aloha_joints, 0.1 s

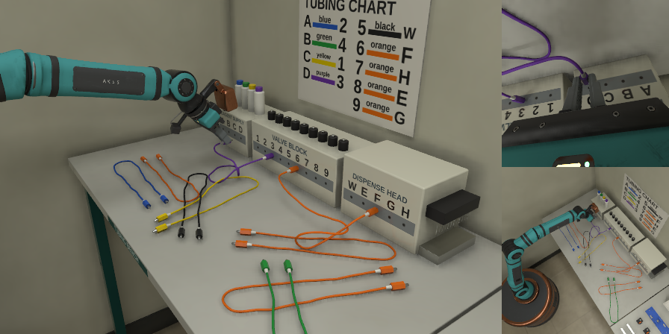R joints 4 18 86 -5 40 9, 963 -82 918, 58 -10 -80, 17 98 0, 13. Camera 196 -1045 1384, 61 68 -42, 73 -68 -3
[0.077, 0.315, 1.501, -0.091, 0.690, 0.149, 0.12]

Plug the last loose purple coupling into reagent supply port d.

[0.077, 0.316, 1.500, -0.091, 0.691, 0.150, 0.00]
